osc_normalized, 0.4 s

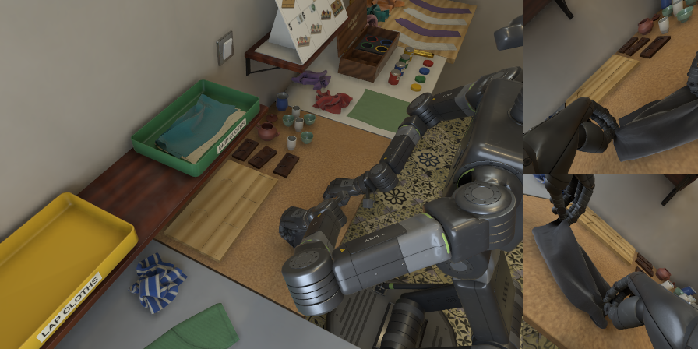R 351 -55 17, 13 4 -99, 98 13 13, 0, tips 18 47 121, 23 58 125, 4 52 123, -13 52 122, -28 53 109. L 401 137 71, 3 -3 -100, -98 20 -3, 0, tips 13 -50 120, 24 -54 125, 4 -58 125, -13 -50 122, -28 -52 109. Base. Camera 142 795 1047, 35 -60 -72, -87 -50 0

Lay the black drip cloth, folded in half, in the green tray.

[0.026, 0.002, 0.152, 0.006, 0.014, 0.014, 1.00, 0.000, 0.000, 0.000, 0.000, 0.000, 0.000, -0.003, -0.006, 0.004, 0.000, -0.009, 0.000, 0.000, 0.000, 0.000, -0.004, -0.001, 0.006, 0.000, 0.000, 0.000, 1.00, 0.000, 0.000, 0.000, 0.000, 0.000, 0.000, 0.000, 0.000, 0.000, 0.000, 0.000, 0.000, 0.000, 0.000, 0.000, 0.000, 0.000, 0.000]
